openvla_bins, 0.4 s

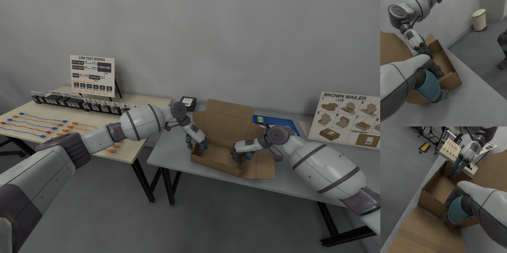R 264 185 742, -1 74 67, -93 -25 27, 0, tips 14 51 151, 27 57 150, 7 67 155. L 29 129 774, -2 75 66, -93 -26 27, 25, tips 21 -36 154, 30 -82 155, 6 -81 155. Base. Camera 655, 0 -75 -66

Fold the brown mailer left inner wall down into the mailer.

127 131 131 128 128 128 1 126 128 129 128 128 128 128 129 129 119 136 118 128 115 116 67 128 130 128 128 124 128 129 126 127 128 128 128
